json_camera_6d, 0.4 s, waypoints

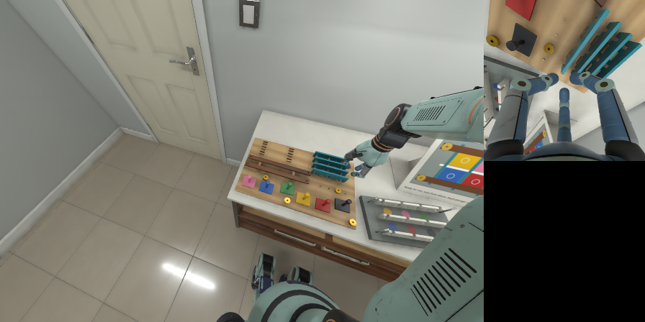R 437 32 629, 2 54 84, 28 -81 52, 21, tips 0 -19 146, 16 9 146, -16 9 146. Base. Head 19 58. Camera 1473, 0 -54 -84
{"arm": {"position": [0.437, 0.032, 0.629], "rotation": [-0.960, -0.228, 0.165, 0.281, -0.808, 0.517], "gripper": 0.021, "thumb": [0.000, -0.019, 0.146], "index": [0.016, 0.009, 0.146], "middle": [-0.016, 0.009, 0.146]}, "base": [0.000, 0.000, 0.000], "head": [0.337, 1.004]}

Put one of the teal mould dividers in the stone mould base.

{"arm": {"position": [0.367, 0.018, 0.674], "rotation": [-0.947, -0.269, 0.174, 0.321, -0.803, 0.503], "gripper": 0.021, "thumb": [0.000, -0.019, 0.146], "index": [0.016, 0.009, 0.146], "middle": [-0.015, 0.009, 0.146]}, "base": [0.000, 0.000, 0.000], "head": [0.337, 1.004]}
